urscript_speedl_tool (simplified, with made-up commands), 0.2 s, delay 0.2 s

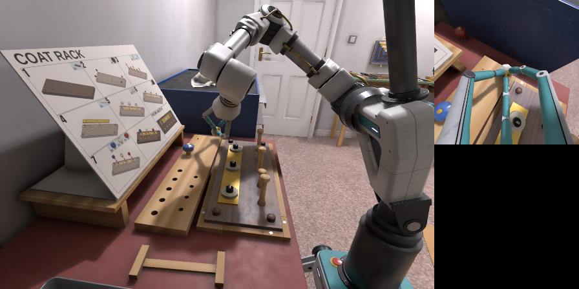R 11 297 771, -15 71 69, 97 23 -3, 11, tips 0 -9 198, 12 5 200, -12 5 199. Base. Camera 362, 1 42 91, 100 -3 0

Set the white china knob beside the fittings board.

speedl(in_tool([-0.049, 0.007, -0.048, 0.18, 0.32, 1.20]), a=5)
rq_move(255)
set_thumb([0.000, 0.000, 0.000])
set_index([0.000, 0.000, 0.000])
set_middle([0.000, 0.000, 0.000])
set_base([0.000, 0.000, 0.00])
